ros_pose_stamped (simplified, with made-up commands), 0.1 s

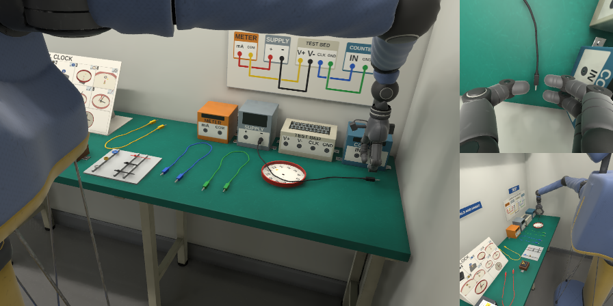R 649 -877 58, 1 -5 -100, 100 2 1, 24, tips 0 -23 159, 15 23 160, -15 23 160. Base. Camera -487 -603 660, 87 15 -47, 19 -98 4
pose: {position: {x: 0.6485, y: -0.8767, z: 0.0583}, orientation: {x: 0.701, y: 0.713, z: -0.012, w: 0.020}}
gripper: {position: 0.0236}
thumb: {thumb_x: 0.0000, thumb_y: -0.0233, thumb_z: 0.1586}
index: {index_x: 0.0152, index_y: 0.0226, index_z: 0.1603}
middle: {middle_x: -0.0152, middle_y: 0.0230, middle_z: 0.1600}
base: {forward: 0.0000, left: 0.0000, turn_left: 0.000}

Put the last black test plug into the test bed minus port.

pose: {position: {x: 0.6501, y: -0.8778, z: 0.0321}, orientation: {x: 0.701, y: 0.712, z: 0.004, w: 0.034}}
gripper: {position: 0.0203}
thumb: {thumb_x: 0.0000, thumb_y: -0.0213, thumb_z: 0.1576}
index: {index_x: 0.0152, index_y: 0.0206, index_z: 0.1593}
middle: {middle_x: -0.0152, middle_y: 0.0210, middle_z: 0.1590}
base: {forward: 0.0002, left: 0.0000, turn_left: 0.000}
